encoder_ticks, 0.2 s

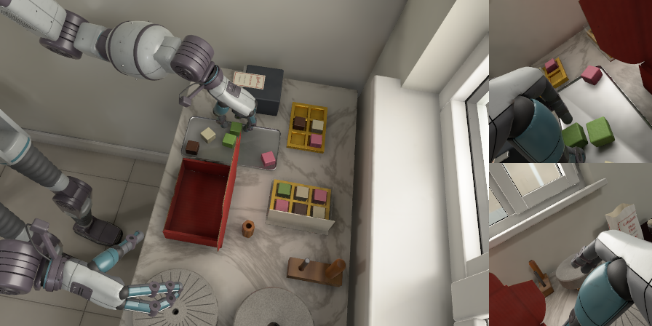R joints -3 15 -12 131 9 -43 68, 544 -71 972, 47 73 -50, 87 -48 11, 119, tips 21 -14 152, 30 130 154, 6 130 155. L joints 3 24 6 119 14 -77 19, 534 380 839, -1 0 -100, -97 -24 1, 25, tips 21 -26 153, 22 -89 155, 8 -54 93. Torso joints 554. Base. Camera 749 -189 1792, -14 44 -89, 92 38 5
2010,2216,1912,3535,2155,1561,2825,119,21,-14,152,30,130,154,6,130,155,2083,2317,2119,3402,2207,1171,2269,25,21,-26,153,22,-89,155,8,-54,93,554,0,0,2048

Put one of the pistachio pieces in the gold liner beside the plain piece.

2011,2216,1912,3535,2155,1561,2825,119,21,-14,152,30,130,154,6,130,155,2079,2314,2118,3395,2203,1184,2269,25,21,-26,153,22,-89,155,8,-55,92,554,0,0,2048
